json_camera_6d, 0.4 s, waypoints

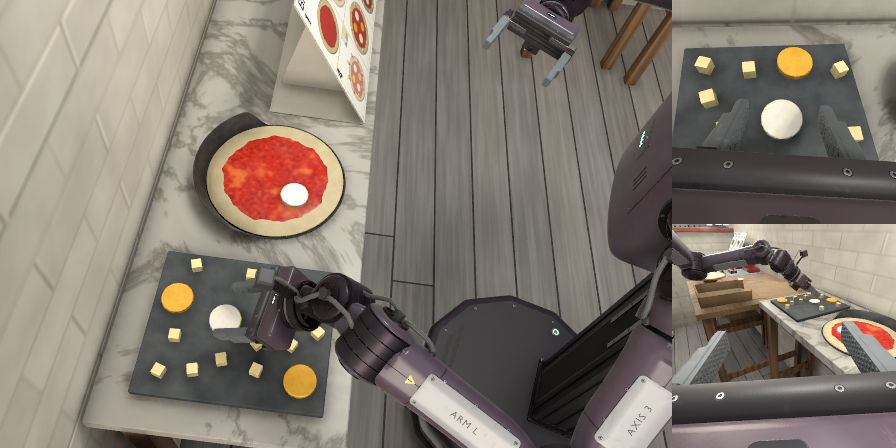R 318 -285 1028, -58 70 -42, -80 -58 15, 110. L -156 131 893, -80 13 59, 26 -81 52, 68. Base. Camera 905, 9 -52 -85
{"right": {"position": [0.318, -0.285, 1.028], "rotation": [0.133, -0.422, -0.897, -0.804, -0.575, 0.152], "gripper": 0.110}, "left": {"position": [-0.156, 0.131, 0.893], "rotation": [-0.547, -0.570, -0.613, 0.257, -0.811, 0.525], "gripper": 0.068}, "base": [0.000, 0.000, 0.000]}

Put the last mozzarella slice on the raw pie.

{"right": {"position": [0.318, -0.285, 1.028], "rotation": [0.135, -0.421, -0.897, -0.803, -0.576, 0.150], "gripper": 0.110}, "left": {"position": [-0.161, 0.135, 0.903], "rotation": [-0.548, -0.570, -0.613, 0.257, -0.811, 0.525], "gripper": 0.068}, "base": [0.000, 0.000, 0.000]}
